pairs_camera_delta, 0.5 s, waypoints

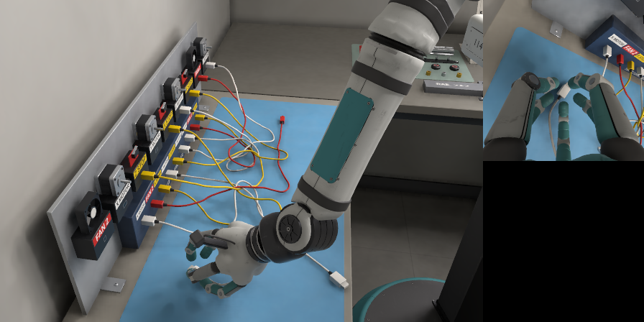R -70 190 821, -65 37 66, 60 -28 75, 34, tips 0 -25 147, 24 -7 147, 15 20 146, -15 21 146, -24 -8 147. Camera 688, -1 -81 -59

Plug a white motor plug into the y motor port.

position x=-6 y=+3 z=+21 rotation rx=+0.1 ry=+8.3 rz=+6.6 thumb thumb_x=+0 thumb_y=+0 thumb_z=+0 index index_x=+0 index_y=+0 index_z=+0 middle middle_x=+0 middle_y=+0 middle_z=+0 ring ring_x=+0 ring_y=+1 ring_z=+0 little little_x=-1 little_y=+0 little_z=-1
